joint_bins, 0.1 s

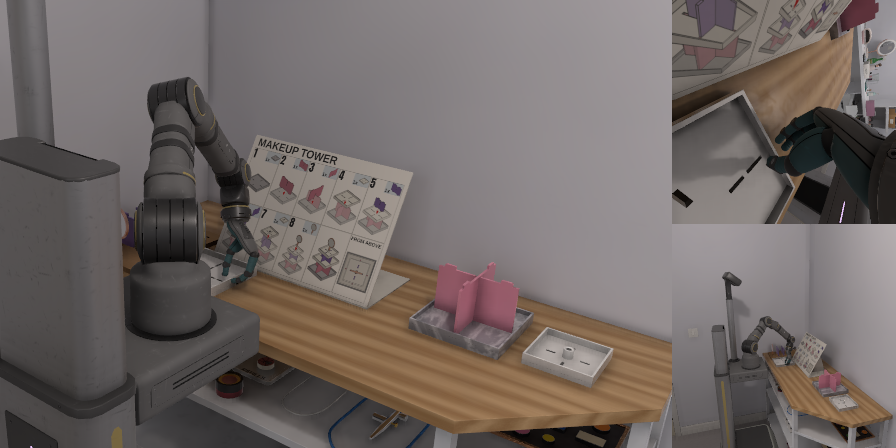R joints -45 47 -22 92 4 72 102, 388 155 30, -41 23 -88, 0 -97 -26, 19, tips 13 24 105, 18 56 105, 4 55 105. Torso joints 567. Base. Camera -763 -842 736, 79 51 -36, 56 -83 6

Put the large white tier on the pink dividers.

128 128 128 128 128 128 128 33 128 129 128 128 127 128 128 127 128 128 128 128 128
